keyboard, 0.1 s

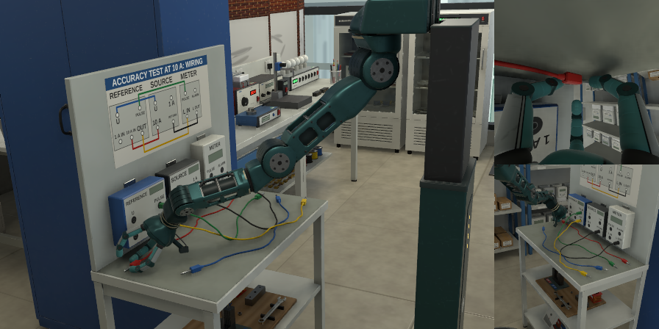R -354 708 1429, -75 64 -16, -13 -39 -91, 46, tips 0 -31 152, 27 16 152, -27 16 152. Base. Camera 1535, -1 30 95, 100 5 0

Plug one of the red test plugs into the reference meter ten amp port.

> d4 f1 q3 x8
